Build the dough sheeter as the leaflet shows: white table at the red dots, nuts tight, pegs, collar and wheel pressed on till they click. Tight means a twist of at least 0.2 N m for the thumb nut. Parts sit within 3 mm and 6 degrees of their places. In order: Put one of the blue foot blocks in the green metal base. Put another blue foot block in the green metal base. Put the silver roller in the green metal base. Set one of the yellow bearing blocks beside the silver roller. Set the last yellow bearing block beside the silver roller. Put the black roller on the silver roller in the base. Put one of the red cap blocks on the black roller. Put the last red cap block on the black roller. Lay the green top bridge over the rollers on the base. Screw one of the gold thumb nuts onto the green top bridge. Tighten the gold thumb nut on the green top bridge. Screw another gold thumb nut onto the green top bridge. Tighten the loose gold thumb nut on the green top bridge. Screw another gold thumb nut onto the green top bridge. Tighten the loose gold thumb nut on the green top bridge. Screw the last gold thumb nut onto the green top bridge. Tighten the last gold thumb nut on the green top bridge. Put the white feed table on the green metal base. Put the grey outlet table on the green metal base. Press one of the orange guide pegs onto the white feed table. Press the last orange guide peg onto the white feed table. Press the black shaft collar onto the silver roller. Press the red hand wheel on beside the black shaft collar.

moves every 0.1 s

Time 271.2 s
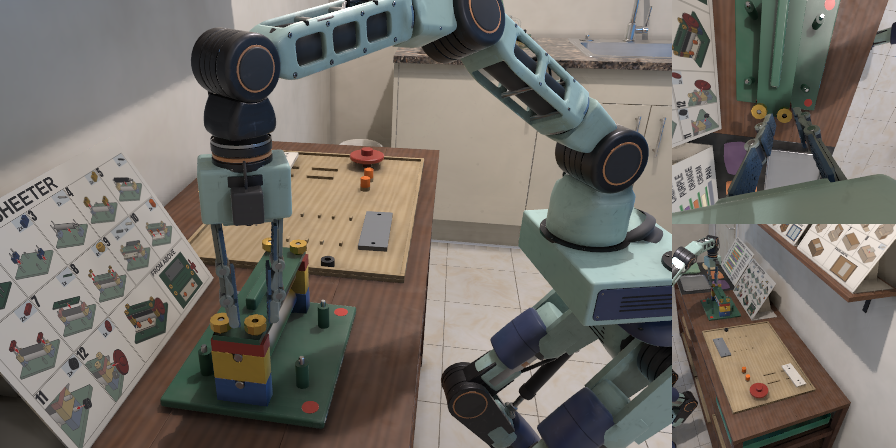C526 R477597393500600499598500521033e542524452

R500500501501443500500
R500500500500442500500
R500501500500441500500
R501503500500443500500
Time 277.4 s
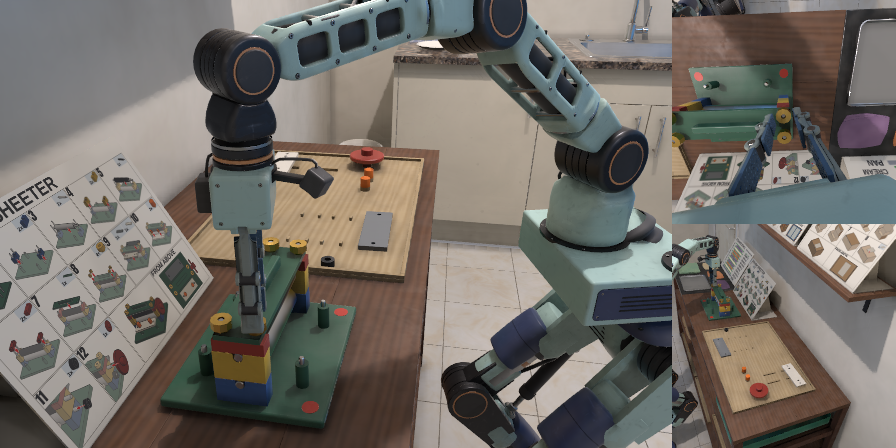C526 R477598393500600500514500401033e547521446

R500500500500442500500
R500500500501442500500
R500501500501442500500
R500501500500441500500
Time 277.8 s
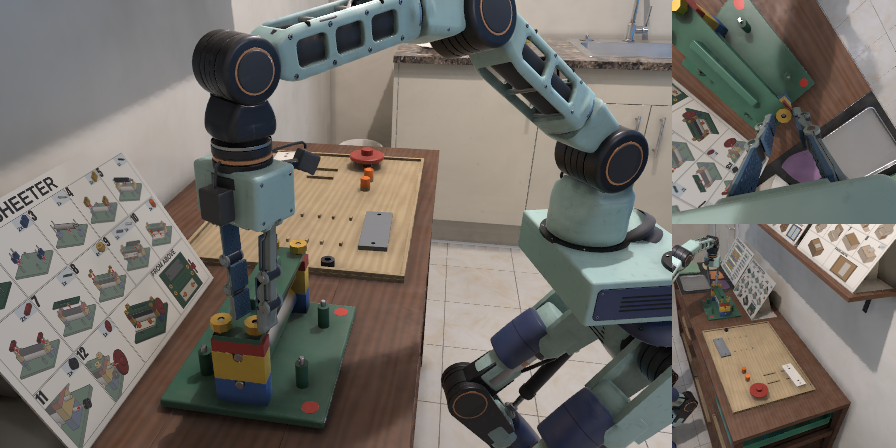C526 R477598393500600500585500447033e545522449

R500500501500443500500
R500500500501442500500
R500500500501443500500
R500500500500442500500
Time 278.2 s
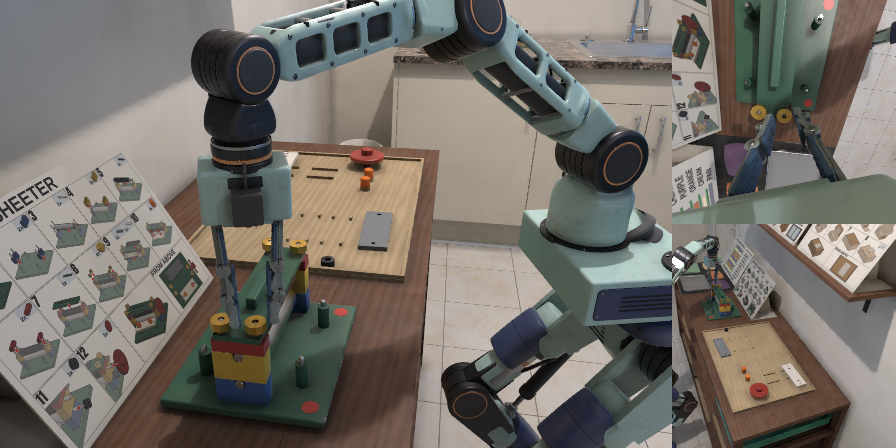C526 R477598394500600500595500530033e543524452

R500500500500442500500
R501500500500442500500
R500500500500442500500
R500503500500441500500
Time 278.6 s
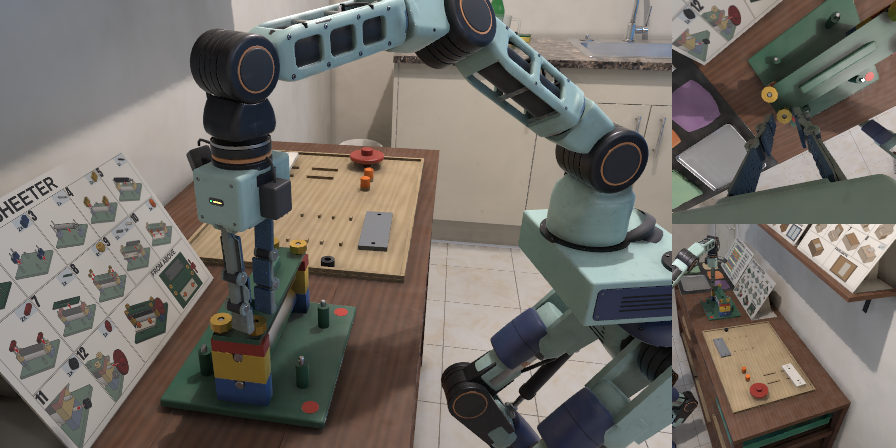C526 R477597394500600500547500588033e540526454

R500506500500446501500
R500508500500458501500
R500508500500474500479
R500507499500487500500e495505503
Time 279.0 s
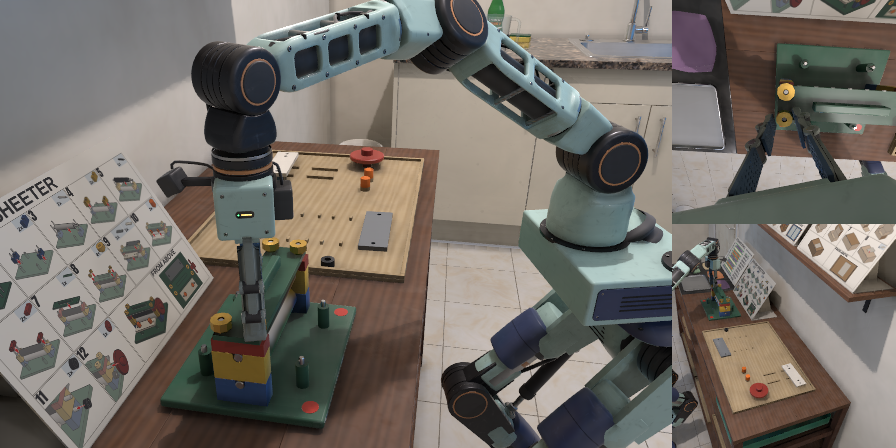C526 R477601394500600500485500599028e538528457

hold
R500502499500500500500
hold
hold
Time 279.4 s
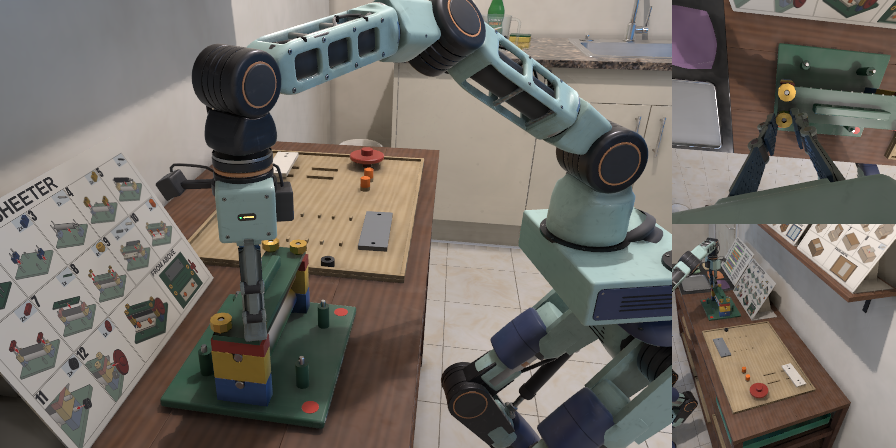C526 R477601394500600500483500599025e537528457

hold
hold
R500501499500519500500
R500501499500538500500
R500501499499550500500
